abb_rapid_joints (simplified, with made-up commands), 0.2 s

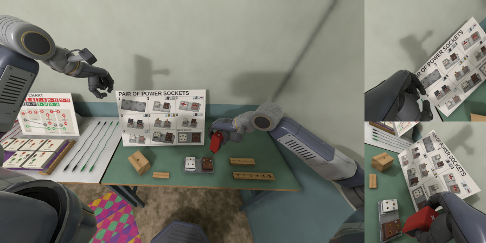R joints 46 75 -77 105 77 -69 2, 475 -88 246, 0 0 -100, 60 80 0, 36, tips 14 20 124, 24 71 125, 6 71 125, -10 43 56, -22 42 51. L joints 73 93 -50 94 82 -95 19, 474 370 432, 0 0 -100, -100 0 0, 4, tips 17 -33 107, 18 -61 108, 6 -43 74, -10 -40 66, -21 -39 60. Torso joints 628. Base. Camera 116 12 693, 70 12 -70, 17 -99 0
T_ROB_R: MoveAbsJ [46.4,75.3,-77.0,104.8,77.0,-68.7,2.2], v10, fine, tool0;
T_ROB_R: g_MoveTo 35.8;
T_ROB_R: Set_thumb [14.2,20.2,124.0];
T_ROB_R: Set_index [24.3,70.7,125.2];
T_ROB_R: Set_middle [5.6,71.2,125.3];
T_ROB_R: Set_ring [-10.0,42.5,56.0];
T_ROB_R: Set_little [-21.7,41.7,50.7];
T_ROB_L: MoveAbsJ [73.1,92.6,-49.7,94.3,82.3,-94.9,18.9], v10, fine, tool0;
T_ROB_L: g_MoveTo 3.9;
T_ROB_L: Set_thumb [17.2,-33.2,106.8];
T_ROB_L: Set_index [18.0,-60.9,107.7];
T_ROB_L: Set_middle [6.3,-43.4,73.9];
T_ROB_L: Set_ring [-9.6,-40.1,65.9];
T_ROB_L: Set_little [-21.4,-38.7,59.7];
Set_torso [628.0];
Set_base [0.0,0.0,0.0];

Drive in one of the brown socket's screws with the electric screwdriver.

T_ROB_R: MoveAbsJ [46.6,74.7,-77.8,104.7,76.6,-68.4,1.9], v20, fine, tool0;
T_ROB_R: g_MoveTo 21.1;
T_ROB_R: Set_thumb [18.5,53.2,113.9];
T_ROB_R: Set_index [22.1,54.4,120.4];
T_ROB_R: Set_middle [5.1,55.3,119.9];
T_ROB_R: Set_ring [-10.5,42.1,56.6];
T_ROB_R: Set_little [-21.3,41.7,50.7];
T_ROB_L: MoveAbsJ [72.9,92.6,-49.8,94.1,82.3,-94.9,18.9], v10, fine, tool0;
T_ROB_L: g_MoveTo 4.2;
T_ROB_L: Set_thumb [17.1,-33.2,106.8];
T_ROB_L: Set_index [17.8,-61.4,107.5];
T_ROB_L: Set_middle [6.2,-44.0,73.8];
T_ROB_L: Set_ring [-9.6,-40.0,65.8];
T_ROB_L: Set_little [-21.0,-38.8,59.1];
